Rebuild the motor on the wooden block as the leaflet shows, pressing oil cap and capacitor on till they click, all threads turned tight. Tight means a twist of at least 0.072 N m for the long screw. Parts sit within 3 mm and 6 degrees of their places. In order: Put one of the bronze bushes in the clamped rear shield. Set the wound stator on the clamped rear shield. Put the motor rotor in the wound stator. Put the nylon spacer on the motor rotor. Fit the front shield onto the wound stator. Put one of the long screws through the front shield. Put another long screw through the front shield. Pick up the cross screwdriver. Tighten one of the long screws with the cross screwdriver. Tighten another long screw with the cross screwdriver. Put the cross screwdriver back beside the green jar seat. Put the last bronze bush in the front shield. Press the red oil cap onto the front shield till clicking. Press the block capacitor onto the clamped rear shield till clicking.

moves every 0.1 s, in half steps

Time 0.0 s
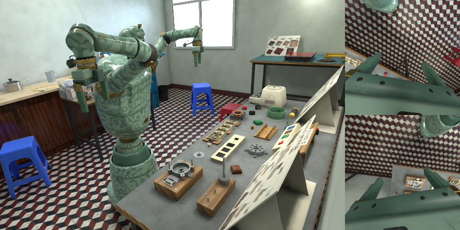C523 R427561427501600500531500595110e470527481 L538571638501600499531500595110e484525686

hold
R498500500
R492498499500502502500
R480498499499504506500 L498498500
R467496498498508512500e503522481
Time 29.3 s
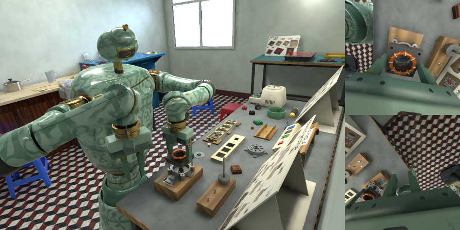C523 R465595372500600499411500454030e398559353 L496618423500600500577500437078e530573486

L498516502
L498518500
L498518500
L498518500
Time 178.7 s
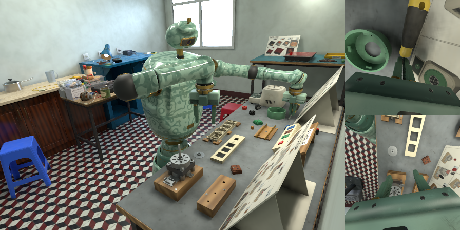C523 R524595450500600500595500470056e457546427 L663636541500600500577500436005e623584601

hold
hold
L500498500
hold
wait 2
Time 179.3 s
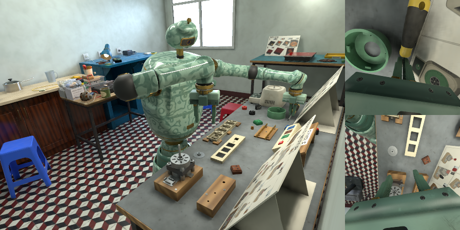C523 R524595450500600500595500470056e457546427 L663637540500600500577500436005e623584601

L498510500
L498520500498500500500
L500524500
L500520502
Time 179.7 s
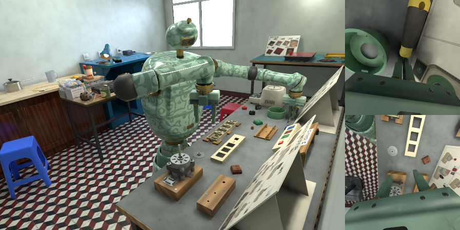C523 R524595450500600500595500470056e457546427 L663641540500600499577500436005e622586601

L498514502
L498508500500500500500
L500504500
hold
hold
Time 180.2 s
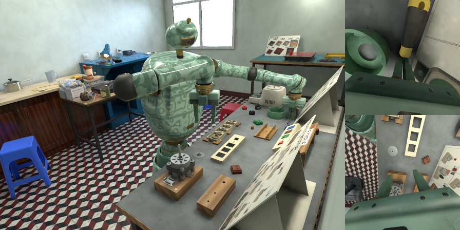C523 R524595450500600500595500470056e457546427 L663643540500600499577500436005e622587600

R486500488 L500500500500500500512
R470500474
R452498458
R436498448 L498496500
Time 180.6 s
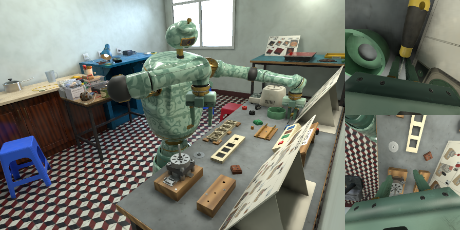C523 R519595445500600500595500470056e449547427 L663643540499600499577500436017e622587600

R425498438 L498478500
R422498434 L500456500
R429498437 L500428500
R440498448 L492410497500504500500
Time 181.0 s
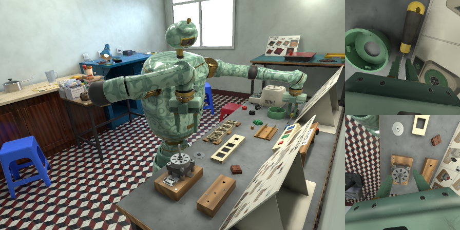C523 R505595433501600500595499470056e432551431 L663637540500600499577500436017e623583601

R457498464 L453428484500522500500
R470498476 L411462470500542500500
R484500488 L388488461500554500500
L379500458500558502500
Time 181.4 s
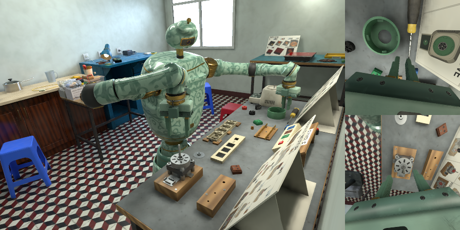C523 R496595426501600500595499470056e426552433 L647624535501600499558499419017e623580603

L377506457500558502500
L377508457502558502500
L377510457502558502500
L377512457500558502500
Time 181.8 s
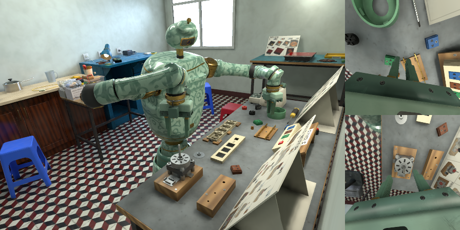C523 R496595426500600500595500470056e426552433 L622626526501600500520500402017e624583597

L390516463500552502500
L407520469500544502500
L430518475498532502500
L453512484498522500500
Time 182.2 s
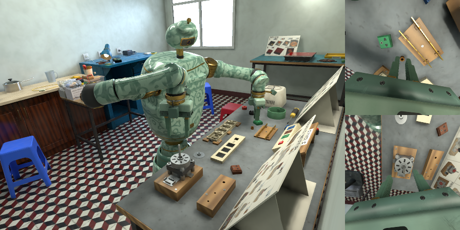C523 R496595426500600500595500470056e426552433 L602630519501600500488500401017e624587587

R500498500 L477506493
L492502499
L498500500500500502500
hold
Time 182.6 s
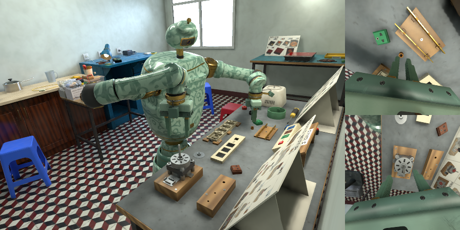C523 R497595426500600500595500470056e426552433 L599630518500600500484500401017e623588585

hold
hold
hold
L497516505500500500517
L495532507
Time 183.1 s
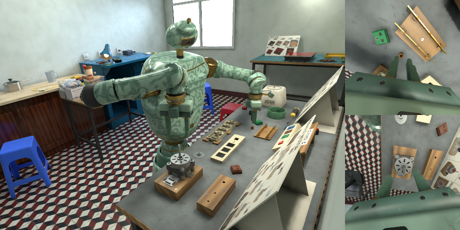C523 R497595426500600500595500470056e426552433 L599633519500600500484500401034e623589586

L495542507
L497542505
L496534503
L498520502
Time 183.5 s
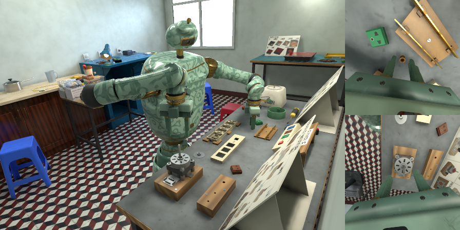C523 R497595426500600500595500470056e426552433 L599641519500600500484500401034e621594587

L500508502
hold
L500500500
hold
L498500500500500500466
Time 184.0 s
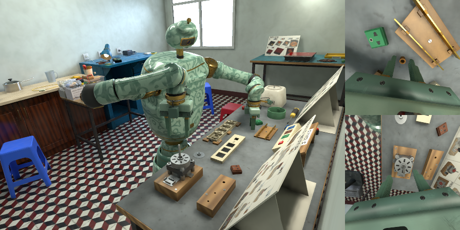C523 R497595426500600500595500470056e426552433 L599642519500600500484500401034e621595588

hold
hold
hold
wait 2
L500486500
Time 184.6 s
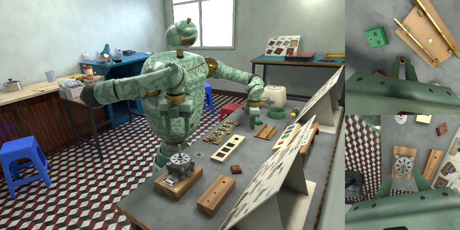C523 R497595426500600500595500470056e426552433 L598642519500600500484500401015e621595588

L500470498
L495452493
L489440481e511470466
L474436455
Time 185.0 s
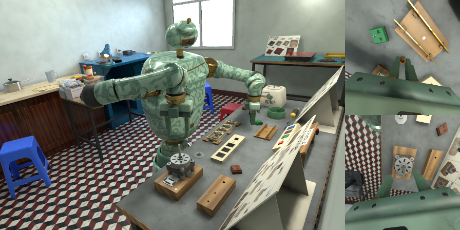C523 R497595426500600500595500470056e426552433 L597632517500600499484499401015e623590584

L460440429
L452450414
L449462412
L454472420
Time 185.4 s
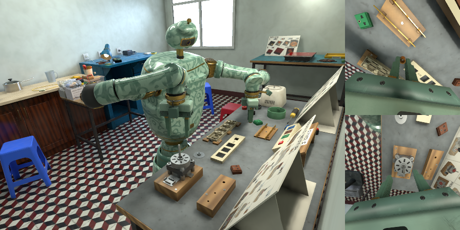C523 R497595426500600500595500470056e426553433 L588622501500600501484501401015e622582562

L462480433e475490425
L471486452e479496448
L482492470e485498468
L492494485
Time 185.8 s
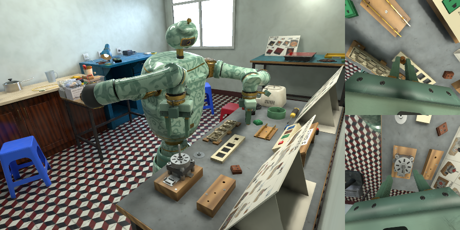C523 R497595426500600500595500470056e426552433 L582619490500600500484500401015e617580550

L497498496
hold
hold
hold
B500496501
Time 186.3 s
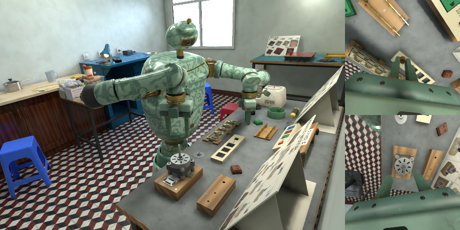C523 R497595426500600500595500470056e426553433 L581618489500600500484500401015e617580549

B500488503
B500479505
B500471507
B499463510
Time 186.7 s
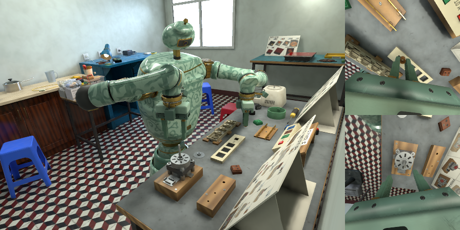C523 R492595421500600500596500471056e422553427 L576618485500600500485500401015e611580546

R498500500 B499456511
B500450512
B500446513
B500443514
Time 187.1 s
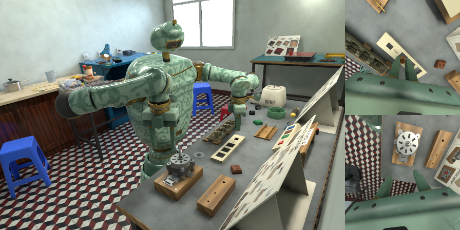C523 R482595407500600500597500475056e411553411 L564618474500600500488500401015e597580536

B500443515
B500443515
B499444514
B499446513
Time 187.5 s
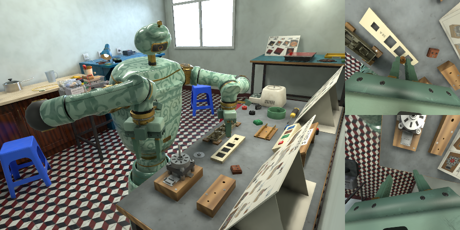C523 R471595391500600500598500479056e400553391 L550619461500600500493500400015e580580525

B500451512
B500457510
B500464509
B500472507
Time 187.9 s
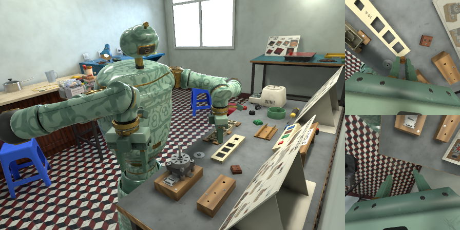C523 R463595378500600500598500482056e392553376 L539619451500600500496500400015e567580515

B500480505
B499489502
hold
hold
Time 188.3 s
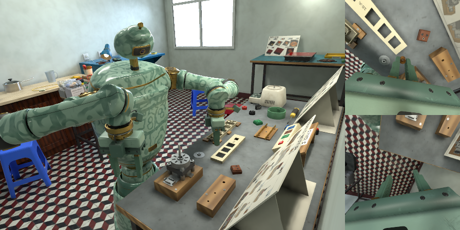C523 R460595374500600500599500483056e389553371 L536618447500600500497500400015e563580512

hold
hold
hold
hold
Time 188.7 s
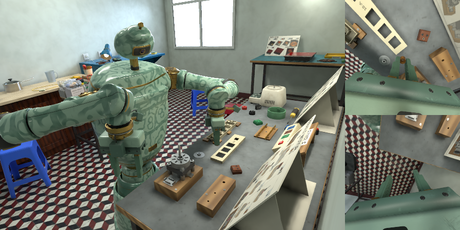C523 R460595374500600500599500483056e389553371 L536618447500600500497500400015e564580512

hold
hold
hold
L485488492
